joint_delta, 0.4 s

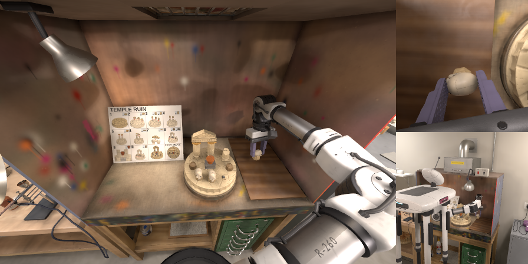R joints 75 105 -89 88 -76 104 -1, 675 -291 999, -20 -6 -98, -25 97 -1, 40. Torso joints 626. Base. Head -2 36. Camera 257 -3 1433, 80 -3 -59, -4 -100 0

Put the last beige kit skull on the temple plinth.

R532520515578598475863490
